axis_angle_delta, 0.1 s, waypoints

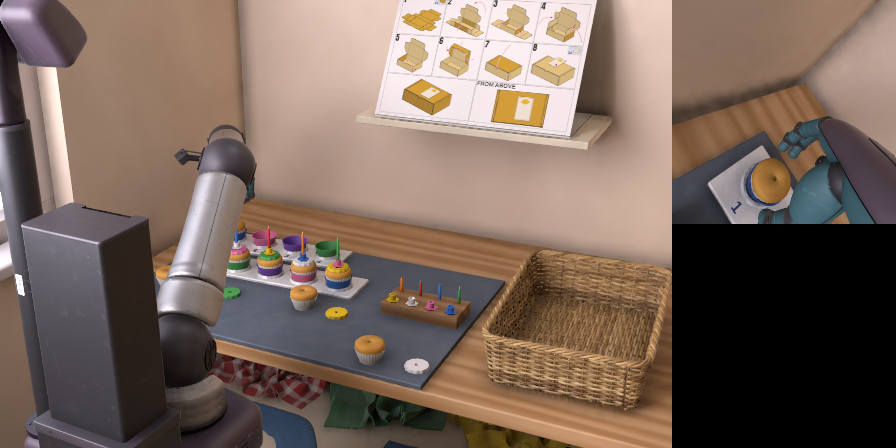R 703 355 79, 0 0 -100, 88 48 0, 66, tips 15 6 124, 24 87 125, 6 88 125, -10 40 66, -21 39 59. Camera -892 -821 830, 81 46 -37, 49 -87 -2

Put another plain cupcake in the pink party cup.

position: -9.4 -0.5 3.0; rotation: -0.71 0.68 -0.15 0.2; gripper: 6.6; thumb: 0.0 0.0 0.0; middle: 0.0 0.0 0.0; ring: 0.0 0.0 0.0; little: 0.0 0.0 -0.2
